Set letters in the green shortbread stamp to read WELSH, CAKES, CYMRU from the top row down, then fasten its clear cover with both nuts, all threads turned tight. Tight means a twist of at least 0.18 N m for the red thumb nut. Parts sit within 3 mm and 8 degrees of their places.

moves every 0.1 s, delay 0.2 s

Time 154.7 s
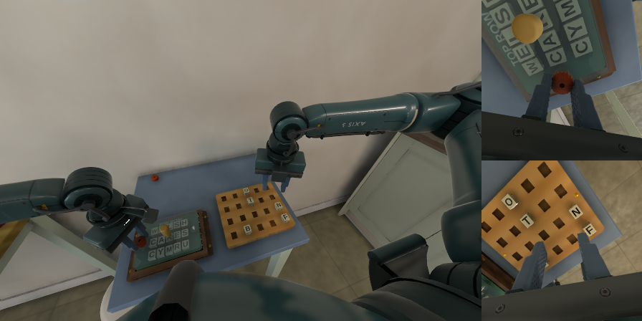C541 R523594324502600509599499485040e596532313 L432615295500600500459500409025e374538253

L499500499499559501500
L499500499499559501500e501498501
L499500499499559501500
L498500499499559501500e502495502
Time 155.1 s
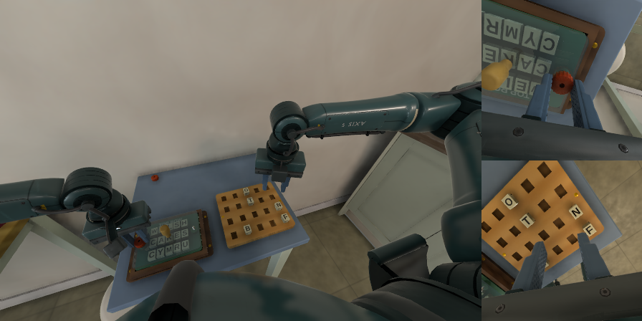C541 R523594324502600509599499485040e596532313 L433614295500600500404500473025e374537253

L498500499499559501500
L498500499499560501500
L497500499499560501500
L497500499499559502500e501496502
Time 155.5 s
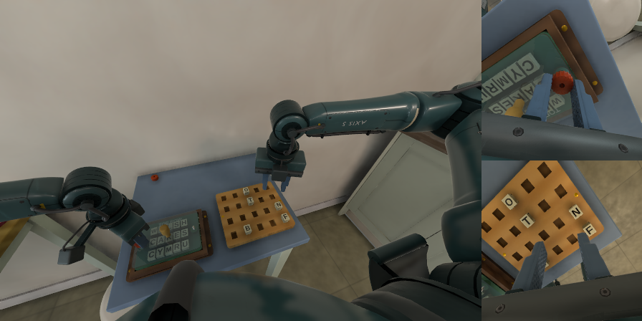C541 R523593324502600509599500485040e596532313 L433614295501600500416501555025e375536253

L497500499499559502500
L497500500499559501500
L496500500499559501500e500497500
L496500500500559501500e502495501
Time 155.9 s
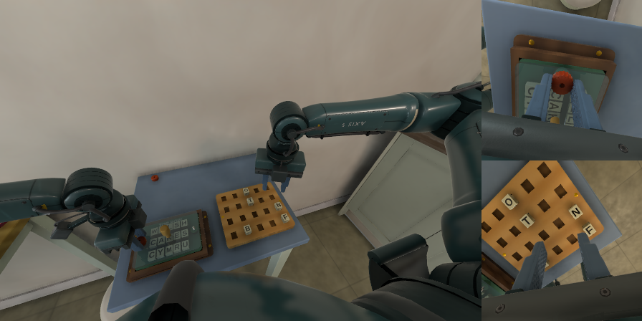C541 R523594324502600509599500485040e596532313 L433615295501600500487500599025e375536253

L496500501500559501500
L497500501500559501500
L497500501500558501500
L497500501500559501500e500497500
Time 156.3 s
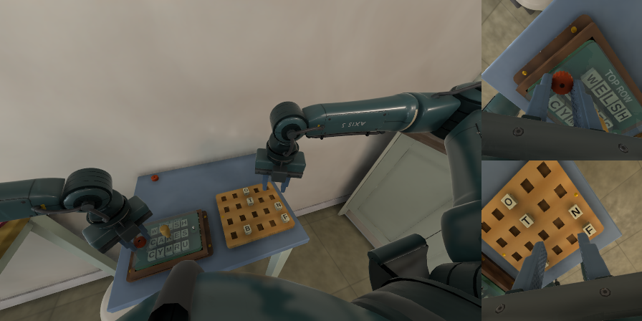C541 R523594324502600509599500485040e596532313 L433615294501600499567500574025e375535253

L497500501500559501500
L498500501500559501500
L498500501500559501500e502497502
L499500501500556501500
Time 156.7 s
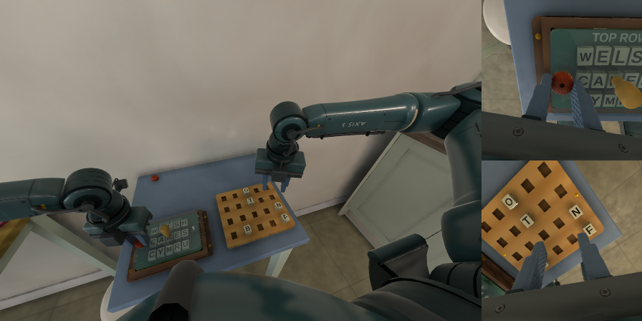C541 R523594324502600509599500485040e596532313 L433615294501600499600499499025e375534253

L499500501500536501500
hold
L499500500500502501500
hold
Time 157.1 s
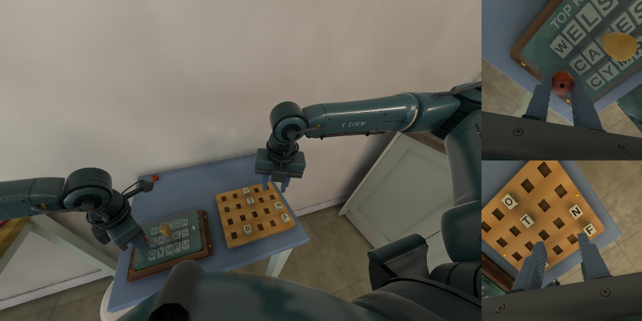C541 R523594324502600509599499485040e596532313 L433615295500600499574499432025e375534254

hold
L499500500500500501511
hold
hold
hold
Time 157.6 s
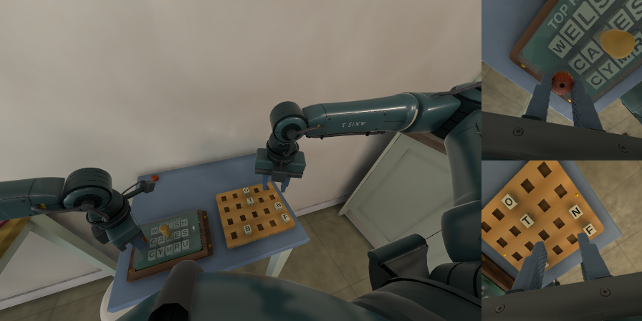C541 R523594324502600509599499485040e596532313 L432615295500600499572499431028e375534254

L501500500500496500500
L501500500500475500500
L500500500500453500500e500500500
L500500500501441500500
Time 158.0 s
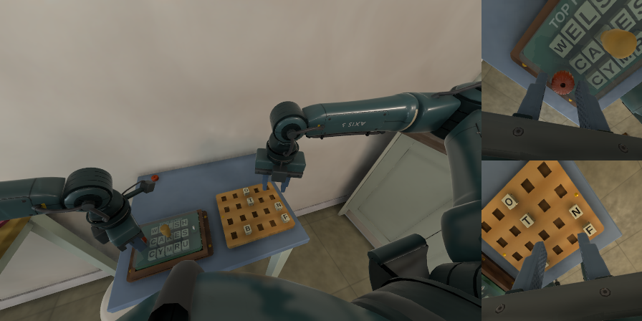C541 R523594324502600509599499485040e596532313 L432615295500600499574500432036e375534254

L500499500501438500500
L500500500501438500500e500501500
L500500500500438500500
L500500500500438500500
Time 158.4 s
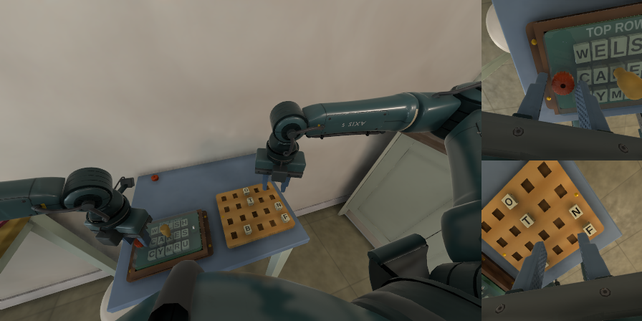C541 R523593324502600509599499485040e596532313 L432614295500600500600500503036e375534254

L500500500501438500500e499501499
L500500500501438500500
L500500500501438500500
L500500500500438500500e499501499
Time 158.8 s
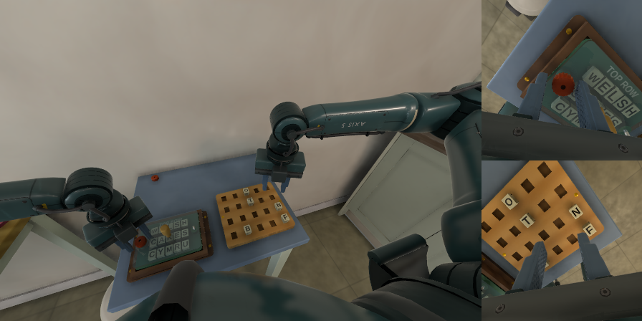C541 R523594324502600509599499485040e596532313 L432615295500600499560501580036e375535253

L500500500500439500500
L500500501501438500500
L500500500501438500500e501501500
L500500500500438500500
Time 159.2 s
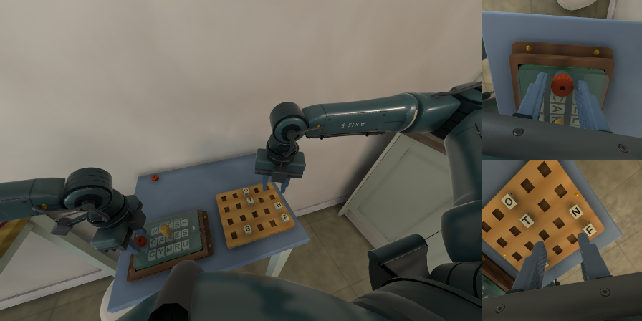C541 R523594324502600509599499485040e596532313 L432615295500600499475501597036e375536253

L500500500500443500464
L500500500500465500500
L500500500500491500500
L499500501500510501500
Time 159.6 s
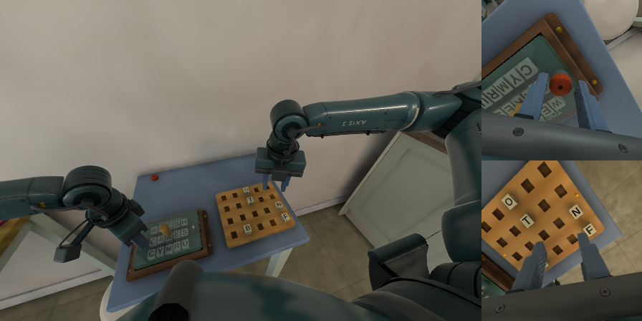C541 R523593324502600509599500485040e596532313 L432614295500600499410500543030e375536253

L499500501500521501500
L499500501500536500500e501495501
L499500500500548500500
L499500500500554500500
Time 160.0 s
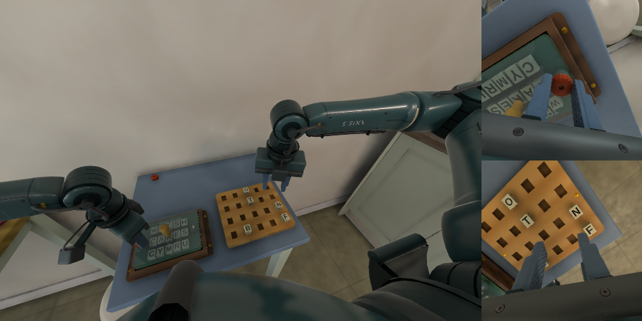C541 R523593324502600509599499485040e596532313 L433614295500600499412501547025e375536253

L500500500500554500500
L500500500500554500500e501497501
L500500500499554500500
L500500500499554500500
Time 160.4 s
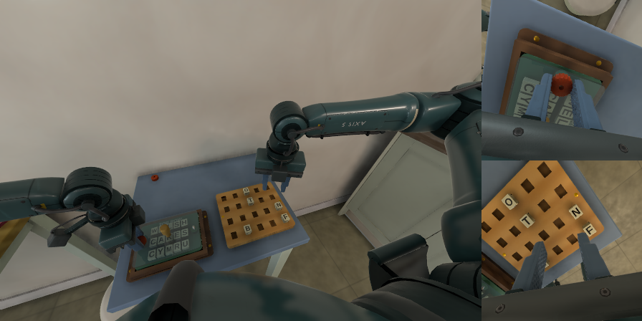C541 R523593324502600509599499485040e596532313 L432614295500600499465500594025e375536253

L500500499499554500500
L500500499499554500500e501497501
L500500499499555500500
L499500499499555501500
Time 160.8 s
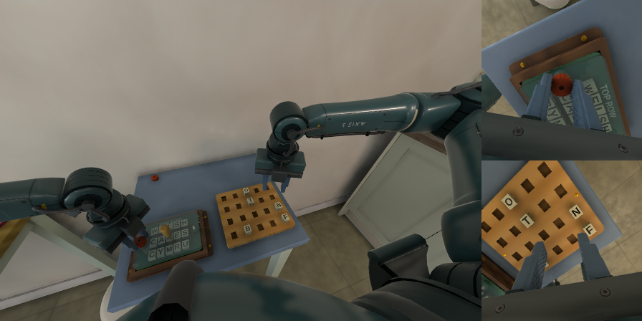C541 R523594324502600509599499485040e596532313 L432615295500600500542500591025e375535253

L499500499499550501500
L499500499499532501500
hold
L499500499499502501500e501496502
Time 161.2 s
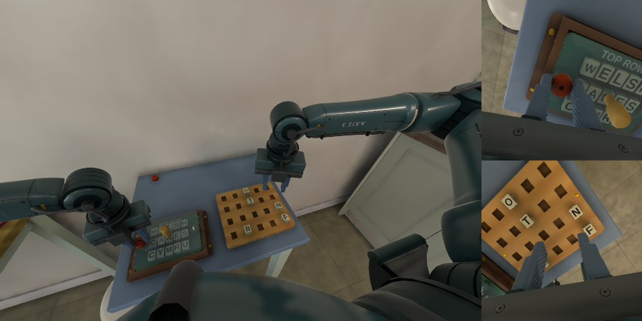C541 R523594324502600509599499485040e596532313 L433615295500600500593500536025e375535253

hold
hold
L498500499499523501500
L498500499499546501500
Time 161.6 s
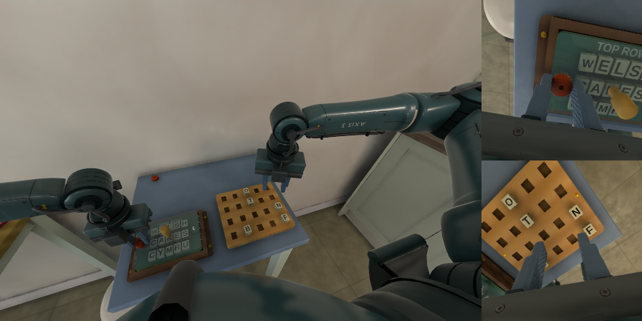C541 R523594324502600509599499485040e596532313 L433615295501600500597499525025e375535253

L498500499499556501500e501498501
L498500499499553501500
L498500499499535501500
hold
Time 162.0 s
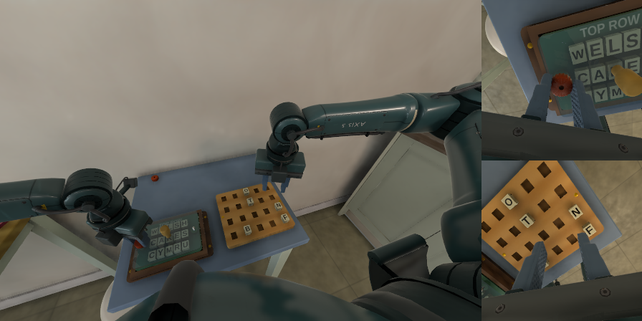C541 R523594324502600509599499485040e596532313 L433615295501600500596499474025e375534253

hold
hold
L497500499499500501511
hold
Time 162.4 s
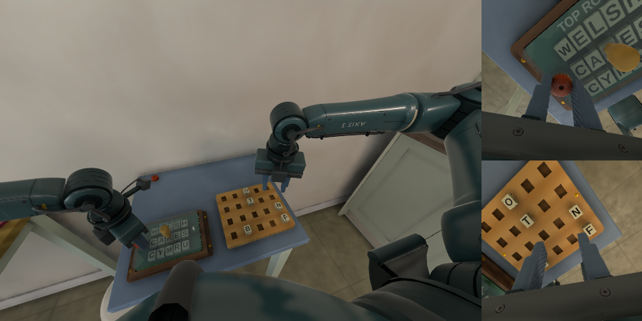C541 R523594324502600509599500485040e596532313 L433615295501600500584499445025e375534254

hold
L500500500500499501500
L500500500500486501500
L500500500500463500500e500499500
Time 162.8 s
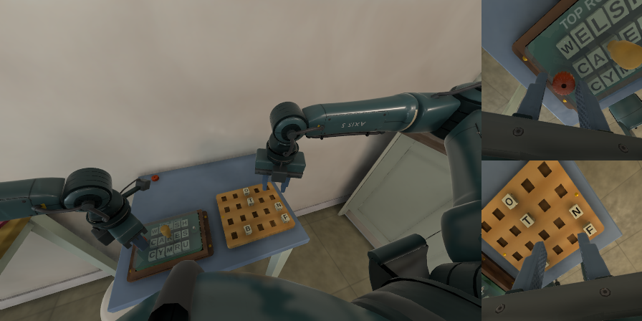C541 R523594324502600509599499485040e596532313 L432615295500600499584499445036e375534253

L500501500501445500500
L500500500501439500500
L500500500500438500500e500501500
L500500500500438500500
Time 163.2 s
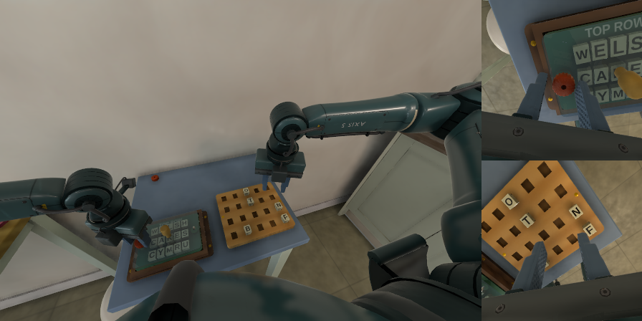C541 R523594324502600509599499485040e596532313 L432615295500600500600500499036e375534254

L501500501501438500500
L500500500501438500500e501501500
L500500500500453500464
L500500500500479500500
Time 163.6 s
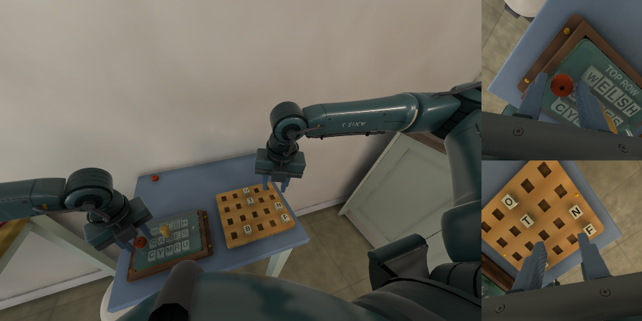C541 R523594324502600509599499485040e596532313 L433615295500600500563500578036e375535254

L500500500500502500500
L500500500500516500500
L500500500500526500500
L500500500500535500500
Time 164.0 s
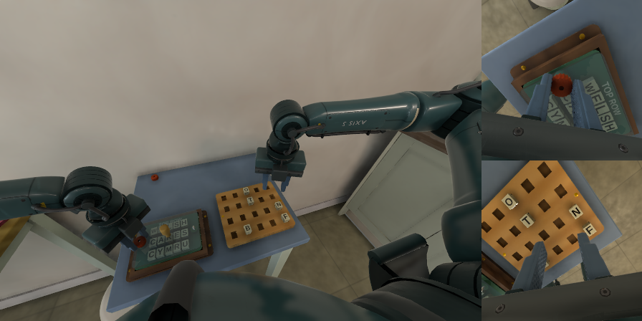C541 R523593324502600509599500485040e596532313 L432614295500600499543501590025e375534254

L500500499500541500500
L499500499499543500500e501496501
L499500499499534500500
L499500499499517500500
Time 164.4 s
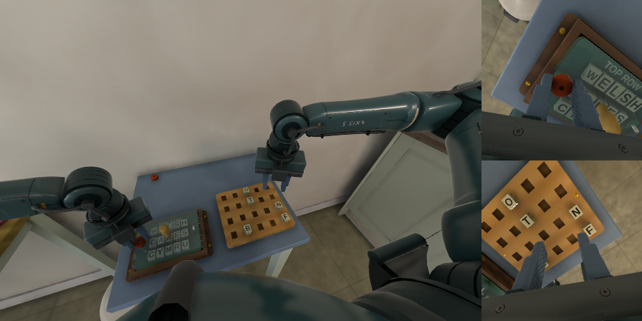C541 R523593324502600509599499485040e596532313 L433614295500600500582500557025e375535253

hold
hold
L499500499499523500500
L499500499499546500500
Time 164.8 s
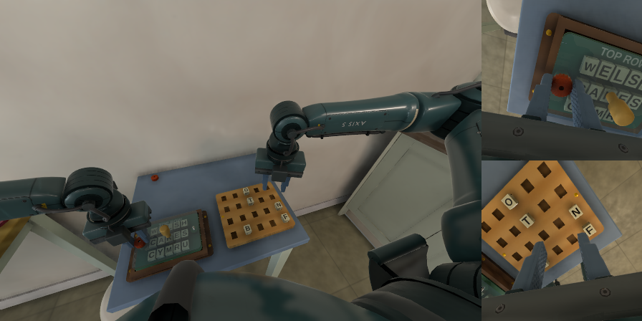C541 R523593324502600509599499485040e596532313 L433615295500600500593500537025e375534254

L498500499499557500500e499497499
L498500499499554500500
L498500499499536501500
hold
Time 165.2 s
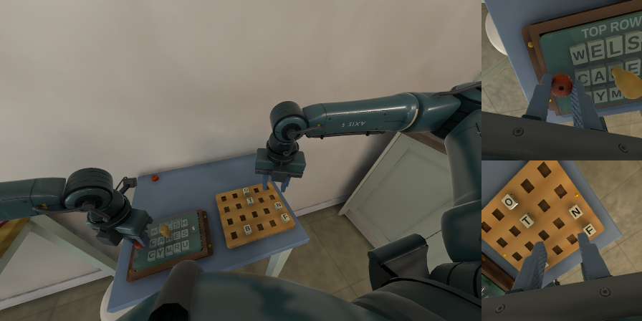C541 R523594324502600509599500485040e596532313 L433615295500600500597500476025e375534254

hold
hold
L497500500500502501513
hold
hold
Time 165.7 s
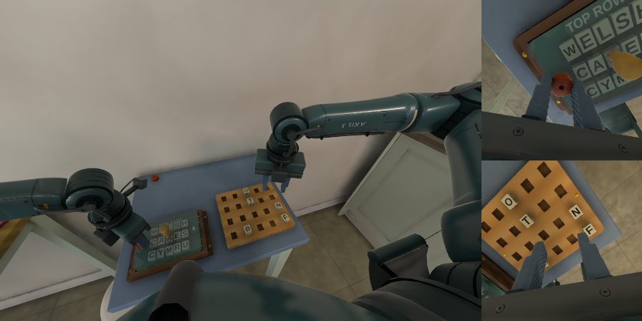C541 R523594324502600509599499485040e596532313 L433615295500600499591499458025e375534254

hold
L501493500500501500500
L501483499
L499472504500499500500
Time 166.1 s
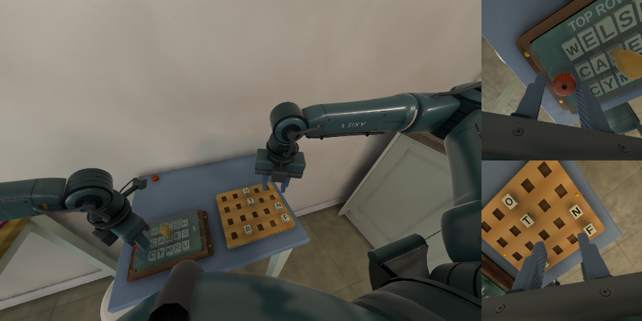C541 R523594324502600509599499485040e596532313 L432615295500600499590500456038e375534254

L496466511501497500500
L493472524503491499500e502487498
L488487540506484498500e504492504
L485501550508479498500
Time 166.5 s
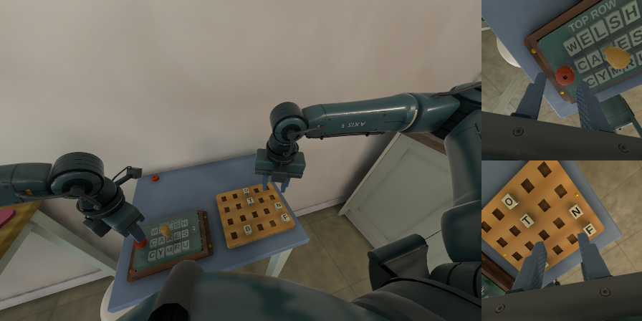C541 R523594324502600509599499485040e596532313 L432605297500600500590500457038e375530252

L484506553508478499500
L484507553508479499500
L483507553508479499500
L483507553509479500506
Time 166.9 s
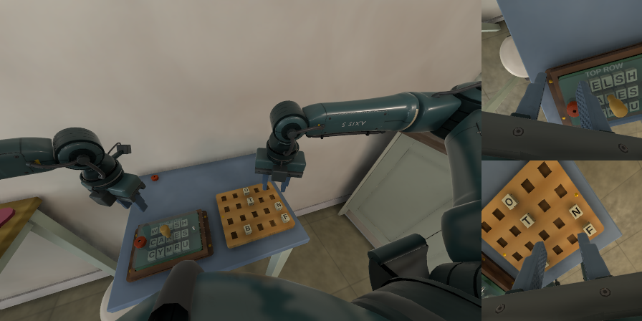C541 R523593324502600509599499485040e596532313 L426602316501600510599501483038e378529256

L483507553509479501500
L482506553509479502500e519506525
L482506553509479502500e523504527
L483511549508480502500e525509528
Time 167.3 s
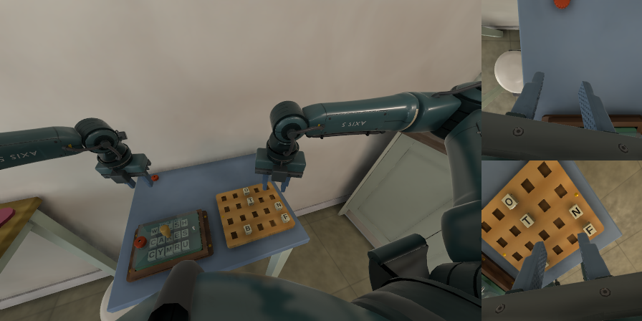C541 R523593324502600509599499485040e596532313 L419605338496598520599501514044e383532265

L485518543507482502500
L489525531505487502500
L495528516503494501500
L498522505
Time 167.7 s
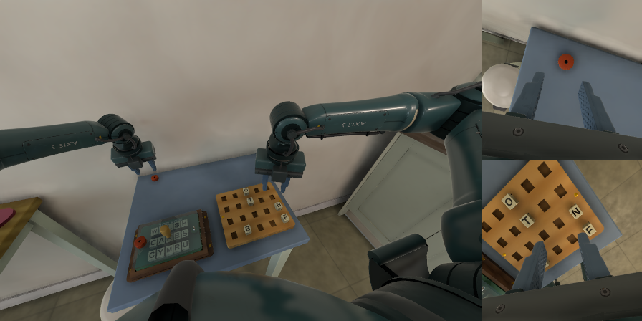C541 R523594324502600509599499485040e596532313 L412610358486595528591501541044e393536276

L499511501
hold
hold
hold
